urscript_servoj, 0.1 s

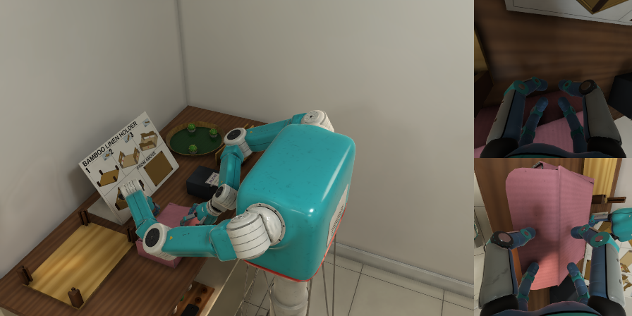R joints 69 9 -85 110 26 -98 154, 364 59 119, 62 12 -77, 61 -70 38, 70, tips 0 -41 123, 42 0 123, 0 42 123, -42 0 123. L joints 59 14 -43 53 -117 74 -7, 573 47 65, 8 -37 -93, 71 -63 31, 26, tips 0 20 123, 20 0 123, 0 -20 123, -20 0 123. Torso joints 537. Base. Camera -299 986 1261, 37 -71 -60, -89 -45 -2
servoj([1.1972, 0.1536, -1.4751, 1.9202, 0.4585, -1.7104, 2.6831]) # right
rq_move(114) # right
set_thumb([0.000, -0.041, 0.123]) # right
set_index([0.042, 0.000, 0.123]) # right
set_middle([0.000, 0.042, 0.123]) # right
set_ring([-0.042, 0.000, 0.123]) # right
servoj([1.0306, 0.2460, -0.7560, 0.9290, -2.0335, 1.2986, -0.1302]) # left
rq_move(202) # left
set_thumb([0.000, 0.020, 0.123]) # left
set_index([0.020, 0.000, 0.123]) # left
set_middle([0.000, -0.020, 0.123]) # left
set_ring([-0.020, 0.000, 0.123]) # left
set_torso([0.537])
set_base([0.000, 0.000, 0.0000])

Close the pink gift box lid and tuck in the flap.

servoj([1.1999, 0.1105, -1.6004, 1.9205, 0.2758, -1.7728, 2.7620]) # right
set_thumb([0.000, -0.042, 0.123]) # right
set_index([0.042, 0.000, 0.124]) # right
set_middle([0.000, 0.041, 0.123]) # right
set_ring([-0.042, 0.000, 0.124]) # right
servoj([1.0302, 0.2444, -0.7564, 0.9256, -2.0340, 1.2963, -0.1318]) # left
rq_move(201) # left
set_index([0.019, 0.000, 0.123]) # left
set_ring([-0.019, 0.000, 0.124]) # left
set_base([0.000, 0.000, 0.0001])
